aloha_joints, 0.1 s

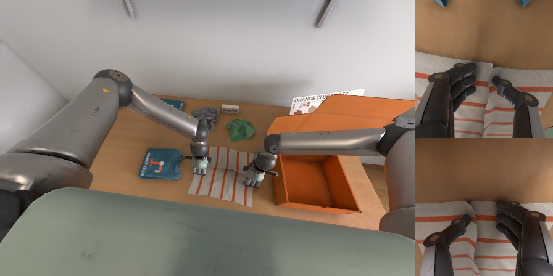R joints 77 39 -119 115 -59 -25 -17, 367 -184 838, 1 0 -100, -100 2 -1, 43, tips 0 -31 145, 23 29 146, 0 29 146, -23 29 147. L joints 84 16 -126 106 -54 -16 -4, 392 78 838, 1 0 -100, 100 -2 1, 26, tips 0 23 145, 23 -21 146, 0 -20 147, -23 -21 146. Torso joints 852. Base. Head 7 57. Camera 124 8 1564, 53 7 -84, 13 -99 0
[1.470, 0.280, -2.207, 1.853, -0.949, -0.283, -0.076, 0.20, 0.000, 0.023, 0.145, 0.023, -0.021, 0.146, 0.000, -0.020, 0.147, -0.023, -0.021, 0.146, 1.339, 0.682, -2.069, 2.006, -1.034, -0.435, -0.297, 0.34, 0.000, -0.031, 0.145, 0.023, 0.029, 0.146, 0.000, 0.029, 0.146, -0.023, 0.029, 0.147, 0.852, 0.000, 0.000, 0.000, 0.129, 0.999]

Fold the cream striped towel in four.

[1.468, 0.280, -2.209, 1.851, -0.946, -0.284, -0.079, 0.21, 0.000, 0.022, 0.145, 0.023, -0.021, 0.147, 0.000, -0.021, 0.147, -0.023, -0.021, 0.147, 1.337, 0.684, -2.070, 2.002, -1.026, -0.438, -0.304, 0.32, 0.000, -0.030, 0.145, 0.023, 0.029, 0.146, 0.000, 0.028, 0.147, -0.023, 0.028, 0.147, 0.851, 0.000, 0.000, 0.000, 0.130, 0.998]
